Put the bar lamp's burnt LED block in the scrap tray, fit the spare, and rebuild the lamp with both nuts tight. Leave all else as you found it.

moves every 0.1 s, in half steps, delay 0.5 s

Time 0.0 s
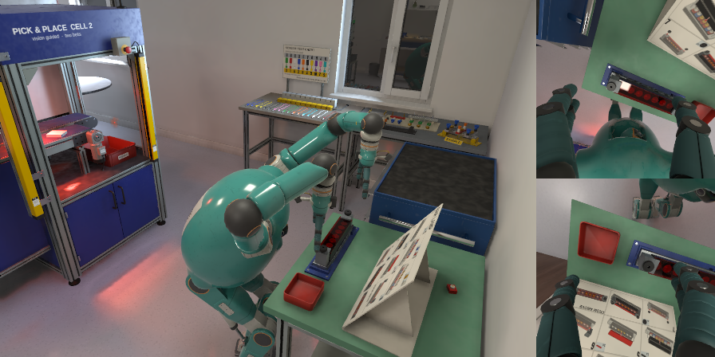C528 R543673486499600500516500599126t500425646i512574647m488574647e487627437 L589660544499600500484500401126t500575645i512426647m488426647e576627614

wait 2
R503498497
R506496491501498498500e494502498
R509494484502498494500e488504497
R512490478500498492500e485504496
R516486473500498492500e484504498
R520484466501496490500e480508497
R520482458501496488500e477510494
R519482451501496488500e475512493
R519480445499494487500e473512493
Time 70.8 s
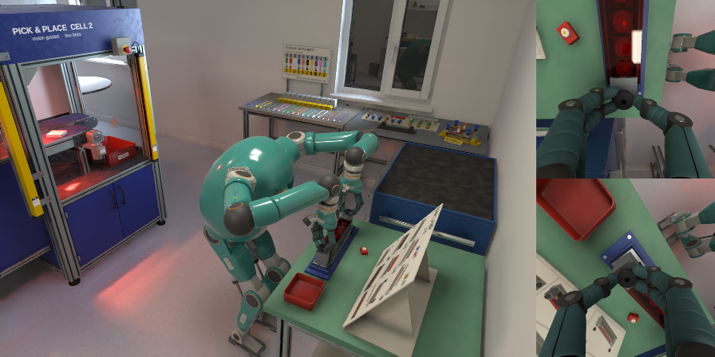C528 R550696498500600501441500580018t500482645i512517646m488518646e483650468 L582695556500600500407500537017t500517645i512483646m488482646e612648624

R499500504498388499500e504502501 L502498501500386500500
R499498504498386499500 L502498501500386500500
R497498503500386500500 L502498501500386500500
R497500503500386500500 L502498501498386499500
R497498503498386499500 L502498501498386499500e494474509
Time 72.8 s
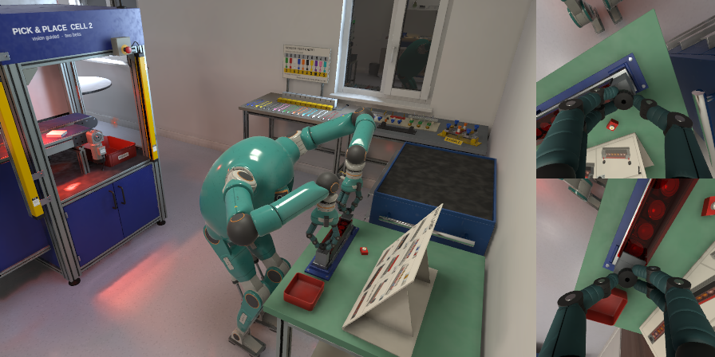C528 R549695499500600500599500516018t500483644i512517647m488518646e485658467 L582694557500600500576500565017t500517645i512483646m488483646e603624628

R500498500500504500500t500512495 L502498499500502500500i500511496m500511496
R500490500500520500500 L514486495500506500500
R504482499500542500500 L532476490500512500500
R514484493500568500500e512484503 L563482480500518500500
R526488486502586501500e514476504 L588498472501522498500
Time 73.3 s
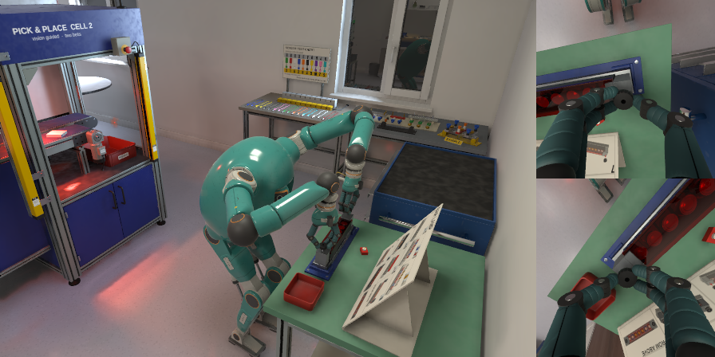C528 R549695498500600500596500527018t500482645i512517646m488518646e485658467 L582694557500600500568500574018t500517645i512482646m488482646e603623628

R534494480502594501500t500513494i500489496m500490496e518482503 L595520472501520498500
R539498477500598500500t500515493i500488495m500488495e524490504 L583540475500518500500t500485494i500513496m500513496
R539500477500598500500t500517493i500486495m500487495e528496505 L549572486500512500500t500483493i500514495m500514495
R539498477501598498500t500518492i500485494m500486495e528494505 L516592494501506498500t500481492i500516494m500516494
R539500477501598498500 L500590500501504498500
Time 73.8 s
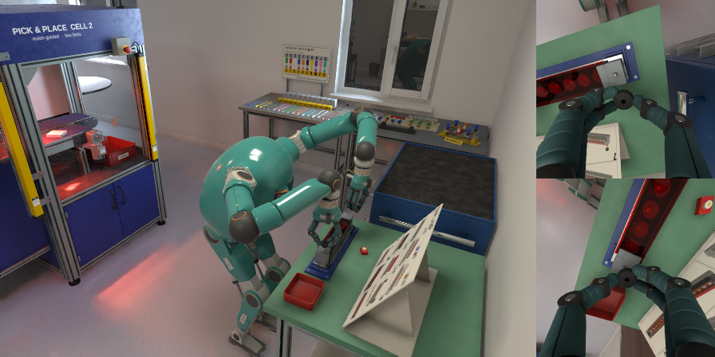C528 R552691497500600500598500480018t500482645i512517646m488518646e487655468 L595690553500600500576500564018t500517645i512482646m488482646e604626627

R539502479501596498500 L498572499t500486495i500511496m500511496
R534528482502588501500 L498552499t500487495
R526556486500574500500 L500532500
R513580491500550500500 L499514502
R502590499501530498500t500515494i500487496m500488496
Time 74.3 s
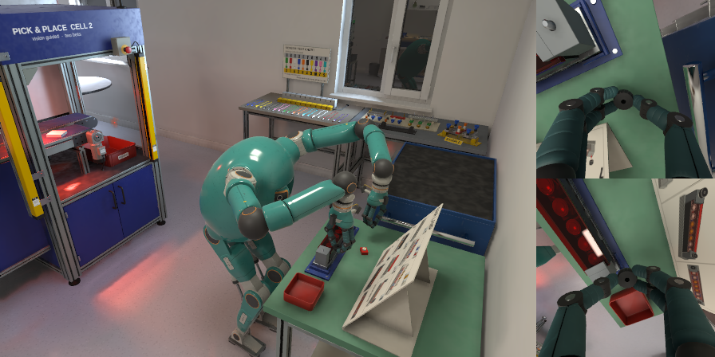C528 R563691491500600500543500410018t500482644i512517646m488518646e494653469 L607709549500600501583500557017t500517645i512482646m488482646e608637622

R500580500500516500500t500512496i500490497m500491497 L500500500
R500562500500510500500
R500544500500506500500i500490496
R500528500t500512495
R500512500
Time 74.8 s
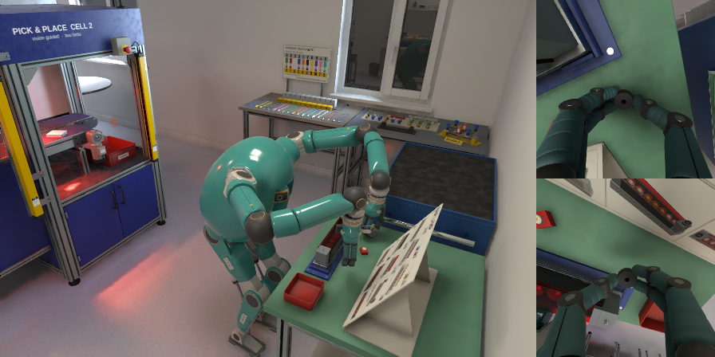C528 R568707488500600500487500401018t500482644i512517646m488518646e497660469 L606717549500600500583500556018t500517645i512482646m488482646e609641622

hold
hold
hold
Rt500506498i500495499m500495499 Lt500493497i500506498m500506498
R500498500t500500501i500499500m500499500 L500498500t500499500i500501500m500501500
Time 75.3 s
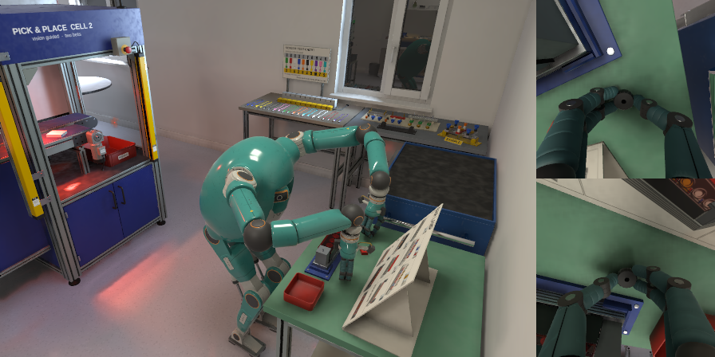C528 R568718488500600500481500402018t500482645i512517646m488518646e496664469 L606717549500600500583500556018t500517645i512482646m488482646e609641622

Rt500499500i500501500m500501500 Lt500501500i500498500m500498500
R500496500500502500500t500498500i500503500m500503500 L500496500t500502500i500497500m500497500
R500480500500506500500t500497499i500504500m500504500 L500480500500504500500t500503500i500496500m500496500
R500460500500510500500t500492500i500510500m500509500 L500458500500506500500t500509500i500492500m500492500
R500436500500516500500t500484500i500517500m500516500 L500434500500510500500t500516500i500485500m500485500
R498418501500524500500t500480500i500520499m500519500e501458504 L498418499500516500500t500521500i500481500m500481500
R493412504500540500500t500485500e503458505 L486412505500530500500i500485500
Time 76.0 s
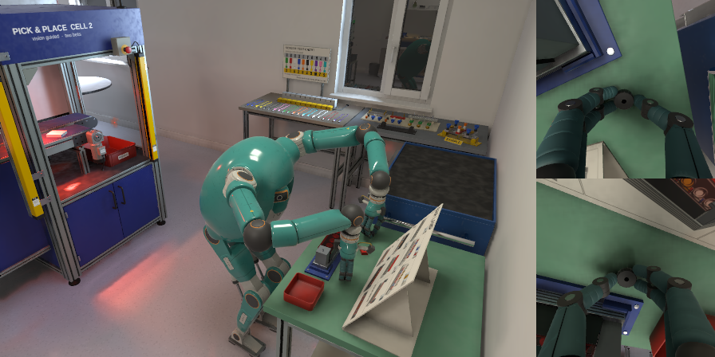C528 R568717488500600500481500402022t500480645i512519647m488519646e496664469 L606716549500600500583500556022t500520645i512480646m488480646e609641622

R486418507500558500500i500508500m500508500e497464503 L468418510500548500500
R476450512502576501500e486474498 L447452519502570501500
R469476516502588501500 L430476520500586500500m500498500
R464498519502592501500 L423498523502590501500
R462500519502594501500 L430500522502584501500
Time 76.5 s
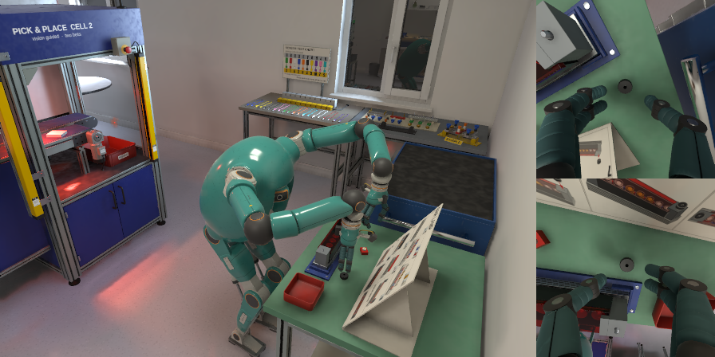C528 R568699488500600500461500408063t500460645i512539646m488539646e497656470 L605698549500600500590500543062t500541646i512461647m488461647e607633624

R462500519502594501500 L443500518500566500500
R464502519501594502500 L459500514499546502500
R466502520501590502500 L479500507501524502500
R469500516502584501500
R474500512502568501500e477484502
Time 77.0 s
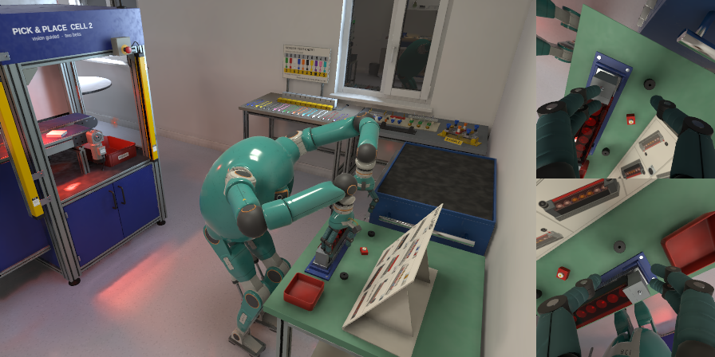C528 R559692492501600500407501463068t500457645i512543647m488542646e490651469 L588691555501600500596499471069t500544646i512458647m488458646e607631627

R483500508500546500500 L500500500500500500500e498494501
R492500506500524500500
hold
hold
hold
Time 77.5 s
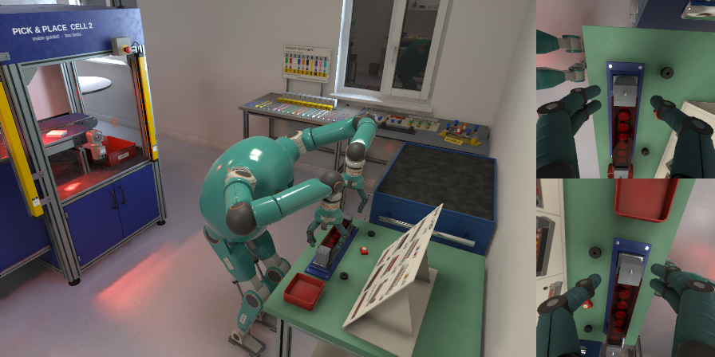C528 R550693497500600500408500540068t500457645i512543647m488542646e483648469 L583692557500600500587500451069t500544646i512458647m488458646e607631628

R502518501500500500500t500504500i500496500m500496500 L498520499t500496500i500504500m500504500
R502536499500502500500t500512500i500488500m500488500 L498538499500498500500t500488500i500512500m500512500
R502540499t500512500i500488500m500488500 L500542500t500488500i500512500m500512500
R502532499t500512500i500488500m500488500 L501532498t500488500i500512500m500512500
R500520500t500501500i500499500m500499500 L500520500t500498500i500501500m500501500
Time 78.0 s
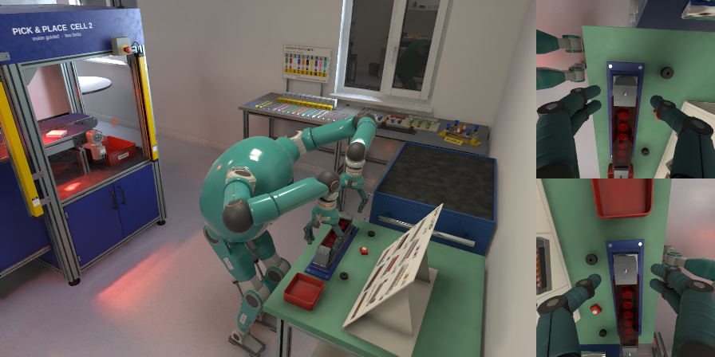C528 R549693498500600500413500549068t500457645i512543647m488542646e482648469 L583691557500600500587500450069t500544646i512458647m488458646e607630628

R500508500t500505499i500495499m500496499 L500508500t500494498i500504499m500504499
R500502500t500511497i500491498m500491498 Lt500488497i500509498m500509498
Rt500517495i500486497m500486497 Lt500483495i500514497m500514497
Ri500488497
Rt500515496i500488497m500488497 Lt500485495i500512497m500512497
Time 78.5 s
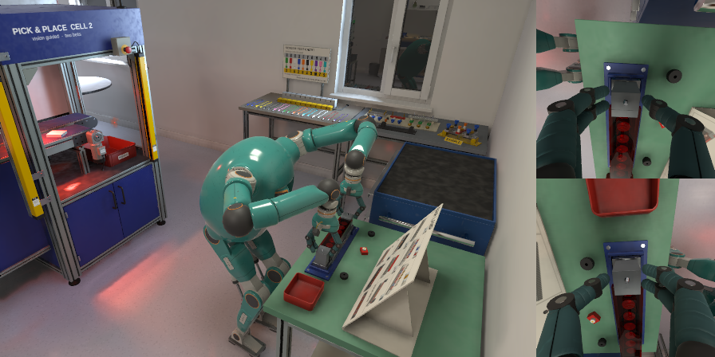C528 R550701497500600500414500550042t500470645i512529647m488529647e482650468 L582700557500600500587500451042t500530646i512471647m488471647e608634627

Lt500488497i500510498m500510498
Lt500490498i500508499m500508499
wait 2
R500480500 L500482500i500509498
R500456500 L500460500
R500440500 L500442500
R501434498 L501436502
R508434486 L506434508t500489497
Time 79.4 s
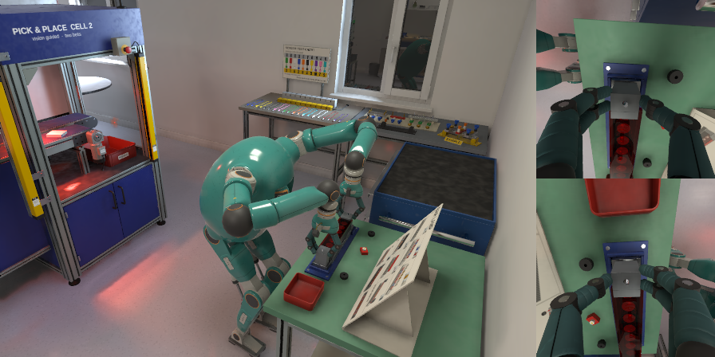C528 R550701497500600500413500550035t500474645i512526646m488526646e481650468 L582700557500600500587500451035t500526645i512474647m488474646e608634627

R519442468 L516440519t500487496i500510497m500510497
R535466441 L536464543t500485495i500512497m500511497e505486551
R546492423 L551494566m500512497e514500572
R545526425 L547534563e519518569
R537556440 L534564544
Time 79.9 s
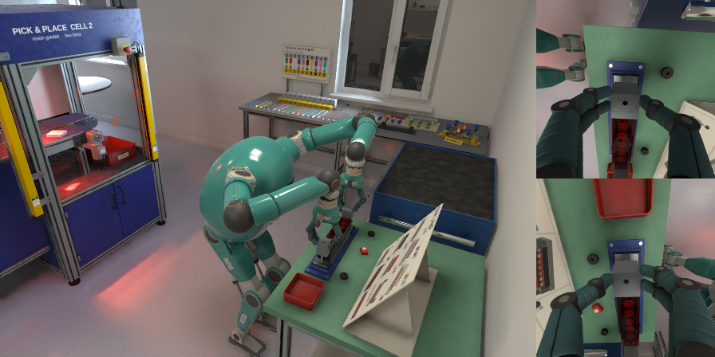C528 R550688497500600500413500550035t500474645i512526646m488526646e483646469 L583687557500600500587500451035t500526645i512474647m488474647e606628629

R521584462 L517584521
R508596486 L504590507
R501588498 L498582501
R499568502e491516495 L498562501
R499546502 L500542500
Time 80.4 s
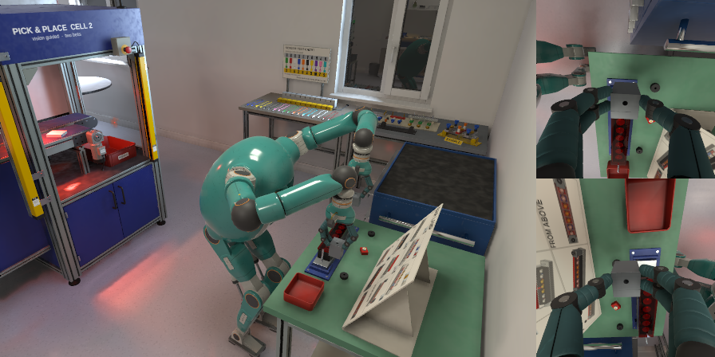C528 R560685481500600501414499550035t500474645i512526646m488526646e489649469 L593686570500600500587500451035t500526645i512474647m488474646e610630644

R499528502 L500526500
R500512500
L500502500
L500502500
R500502500
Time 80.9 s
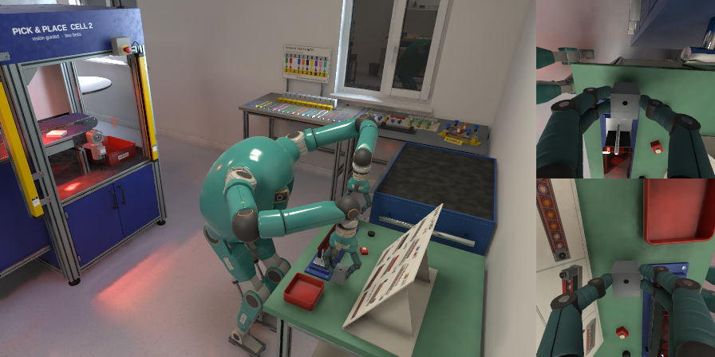C528 R561707477500600500413500550035t500474645i512526646m488526646e488655468 L594706572500600500587500451035t500526645i512474647m488474646e613639643

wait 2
R500500500t500507498i500494499m500494499 Lt500492498i500506499m500506499
Rt500501500i500499500m500499500 L500500500t500499500i500501500m500501500
Rt500499500i500501500m500501500 Lt500502500i500499500m500499500
R500496500t500498500i500503500m500503500 L500496500t500502500i500497500m500497500
R500480500t500497500i500504500m500504500 L500478500t500503500i500496500m500496500
R501460498t500491500i500508500m500508500 L499454498t500508500i500492500m500492500
R500438500m500506500 L492432485t500516500i500485500m500485500e486464490
R495422503 L482426468t500515500i500486500m500486500e483460472
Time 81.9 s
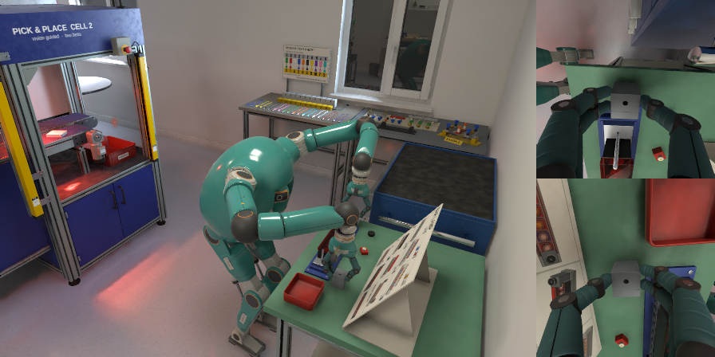C528 R561709477500600500414500550038t500473645i512527647m488527646e487656468 L594708572500600500587500451037t500528645i512473647m488473647e613640643

R478422513m500502500 L466446443m500490500e481470441
R458436526 L451478422e479486416
R441462536 L444494410t500502500i500498500e473492401
R433486540 L444500410
R444498537 L444500410
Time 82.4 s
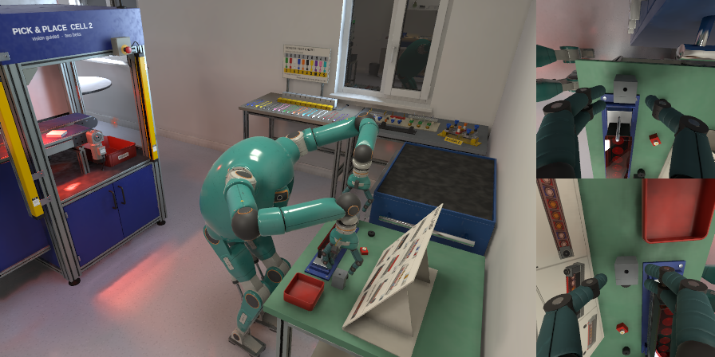C528 R561697478500600500413500550054t500464645i512535647m488535646e488652469 L592695568500600500587500451066t500542645i512459647m488459647e611633641

R462502527 L444500410
R480502513 L445500413498502499500
L449504420
L464518443
L481528470
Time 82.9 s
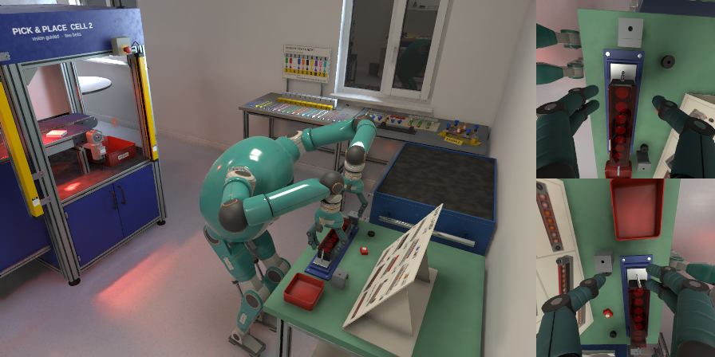C528 R547687487500600499414501550055t500463645i512536647m488535646e477647469 L577692546500600501587500451074t500546645i512455647m488455647e603631616

L493522488
hold
hold
hold
L502522501t500491500i500508500m500508500
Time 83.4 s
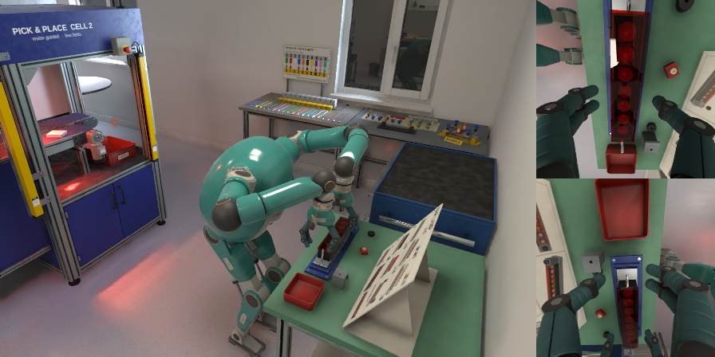C528 R544688488500600500414500550055t500463645i512536647m488535646e474646469 L566695528500600501587500450074t500546645i512455647m488455647e592634598

L502544501t500488500i500512500m500512500
L499548502t500488500i500512500m500512500
L499538502t500488500i500512500m500512500
L500522500t500497500i500502500m500502500
L500510500t500490498i500508498m500508498
Lt500483495i500514497m500513497
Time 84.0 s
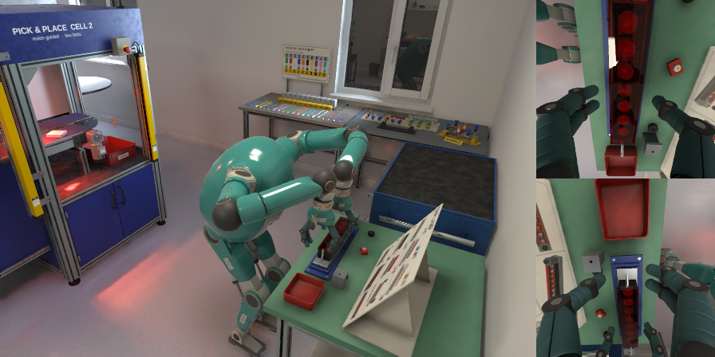C528 R544688488500600500414500550055t500463645i512536647m488535646e474646469 L566699528500600500587500450066t500542646i512459647m488459647e593637597

Lt500478493i500518496m500517496
L500500500t500480493
Lt500479493i500517496m500517496
hold
hold
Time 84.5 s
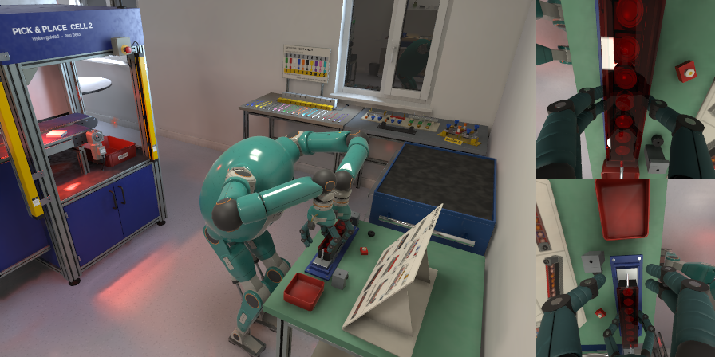C528 R544688488500600500414500550055t500463645i512536647m488535646e474646469 L566706528500600500587500451042t500530645i512470646m488470646e594640597

L500484500
L500466500
L501446498
L499434502
L500430516
L502436538
L503460565e522462556
L503484588
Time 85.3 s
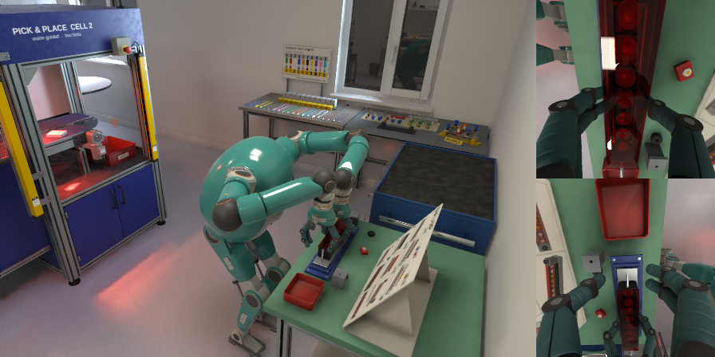C528 R544688488500600500414500550055t500463645i512536647m488535646e474646469 L566702528500600500587500450040t500529645i512471647m488471646e593637597

L502498600
L502498600
L502498598
L503498596
L503500588
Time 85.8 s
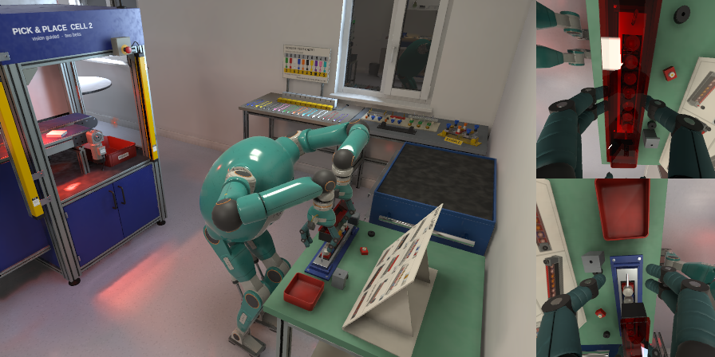C528 R544688488500600500414500550055t500463645i512536647m488535646e474646469 L566688538500600500587499450040t500529645i512471647m488471646e597628609

L502500575
L501498556
L500498539
L499498518
hold
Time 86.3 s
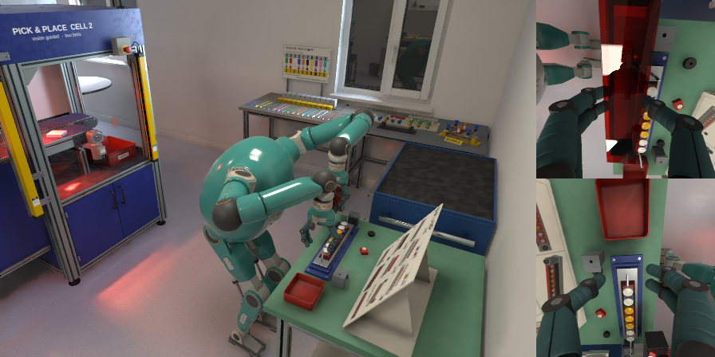C528 R544688488500600500414500550055t500463645i512536647m488535646e474646469 L567688565501600499587499450040t500529645i512471647m488471646e605626631

L500498500
hold
R501500502
R510502517t500504500i500496500m500497500
R520506534t500502500i500497500m500498500
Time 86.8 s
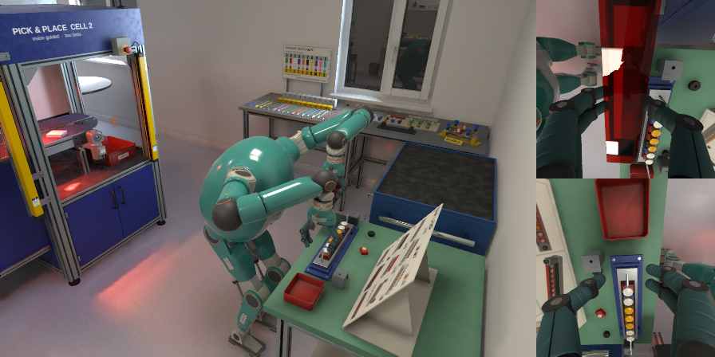C528 R544688488500600500414500550055t500463645i512536647m488535646e474646469 L568688576500600500587500450040t500529645i512471647m488471646e607626639

R531510552t500506500i500495500m500495500
R539514569t500500501i500499500m500499500
R545516579t500499500e576502508
R548516581t500498500i500501500
R547516579i500501500
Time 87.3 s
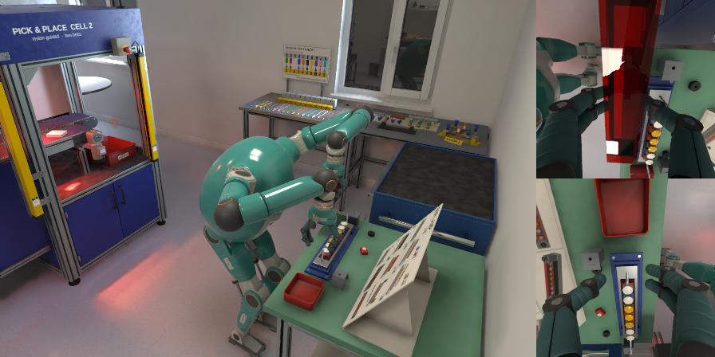C528 R547688492500600500414500550051t500465645i512534647m488534646e478647469 L567688576500600500587500450040t500529645i512471647m488471646e607626639

R542518574
R528526549
R514532525
R504522509
hold
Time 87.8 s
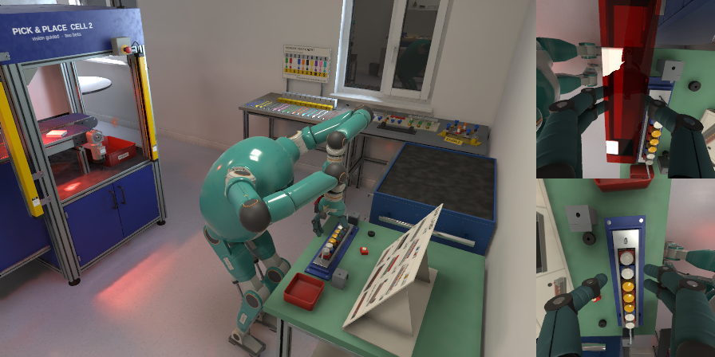C528 R559692512500600499413500550050t500466645i512533647m488533646e498648471 L568688576500600500587500450040t500529645i512471647m488471646e607626639

hold
hold
R501520498t500508500i500492500m500492500
R501538498t500512500i500488500m500488500
R500540500t500512500i500488500m500489500
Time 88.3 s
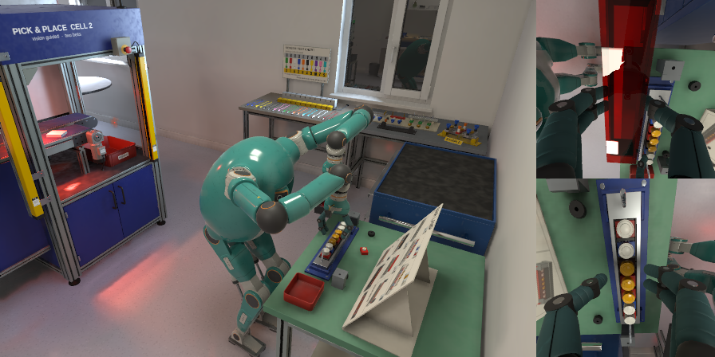C528 R563698519500600500414500550050t500466645i512533647m488533646e506651473 L568688576500600500587500450040t500529645i512471647m488471646e607626639

R500530500t500512500i500488500m500489500
R500518500t500502500i500498500m500499500
R500508500t500506498i500495499m500495499
Rt500504500i500496500m500495500
Rm500496500
Rt500501499i500498499m500499499
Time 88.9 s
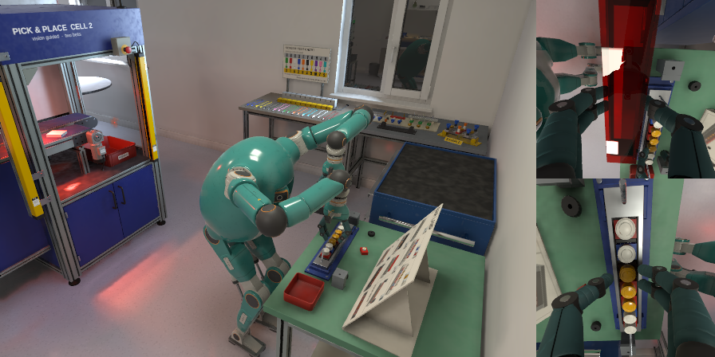C528 R563705519500600500413500550027t500478646i512521647m488522646e505655473 L568688576500600500587500450040t500529645i512471647m488471646e607626639

Rt500506497i500495498m500496498
Rt500511495i500491496m500492497
Rt500509496i500493497m500493497
Rt500507498i500494498m500494498
hold
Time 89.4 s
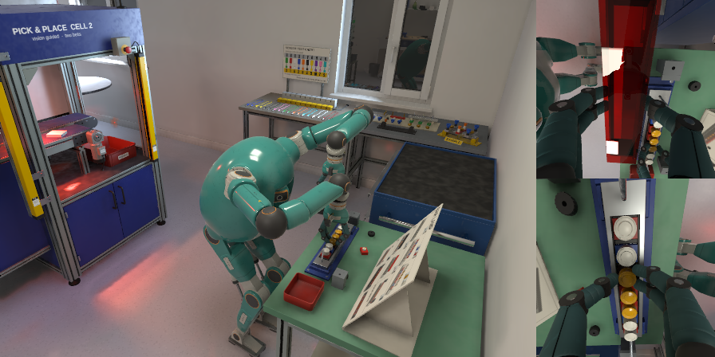C528 R563706519500600500413500550018t500482646i512517647m488518647e505655473 L568688576500600500587500450040t500529645i512471647m488471646e607626639

R500498500
R500486500500498500500
R500472500500494500500
R502464499500474500500
R508464494500448500500
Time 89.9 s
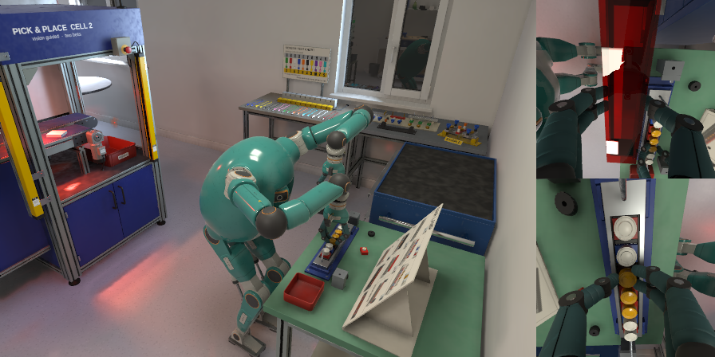C528 R563706519500600500413500550017t500483645i512516646m488517646e505655472 L568688576500600500587500450040t500529645i512471647m488471646e607626639

R523476485500424500500e511496505
R536492474498408499500t500508497m500494498e515500506
R541500470498402499500t500510496i500493498m500493498
R544500468498400499500t500511496i500492498m500492498
R543504470498402499500i500491497m500491497
